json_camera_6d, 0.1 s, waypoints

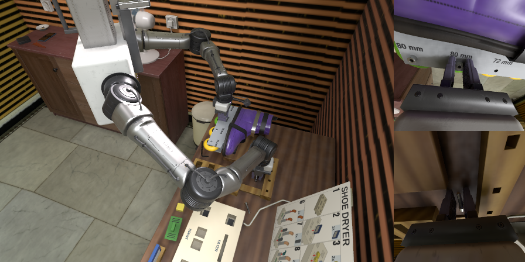R 253 183 1018, 3 69 72, 96 19 -22, 17. L 121 -68 1122, 4 69 72, -37 68 -64, 19. Base. Camera 878, -3 -70 -72
{"right": {"position": [0.253, 0.183, 1.018], "rotation": [0.295, -0.694, 0.656, 0.955, 0.194, -0.224], "gripper": 0.017}, "left": {"position": [0.121, -0.068, 1.122], "rotation": [0.928, 0.244, -0.280, -0.370, 0.678, -0.636], "gripper": 0.019}, "base": [0.000, 0.000, 0.000]}

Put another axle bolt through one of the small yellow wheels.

{"right": {"position": [0.253, 0.183, 1.019], "rotation": [0.295, -0.695, 0.656, 0.955, 0.194, -0.224], "gripper": 0.000}, "left": {"position": [0.122, -0.069, 1.122], "rotation": [0.928, 0.245, -0.280, -0.370, 0.681, -0.632], "gripper": 0.030}, "base": [0.000, 0.000, -0.001]}
